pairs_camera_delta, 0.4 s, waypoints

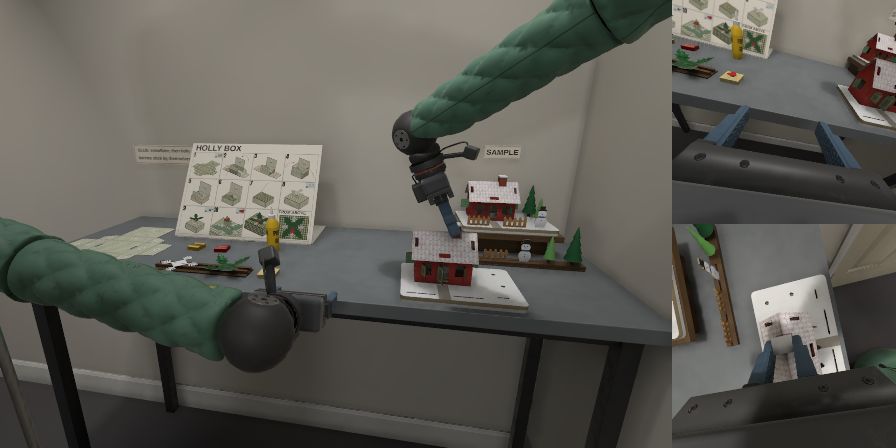R 240 8 736, 42 89 18, -18 27 -94, 24. L -56 127 632, 18 -1 98, 98 5 -18, 92. Base. Camera 334, 0 -96 -28

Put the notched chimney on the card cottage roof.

R: position x=+1 y=+2 z=+0 rotation rx=+0.1 ry=+0.0 rz=+0.0 grip=+14 | L: position x=+0 y=+0 z=+0 rotation rx=+0.1 ry=-0.1 rz=+0.0 | base forward=+0 left=+0 turn_left=+0.0
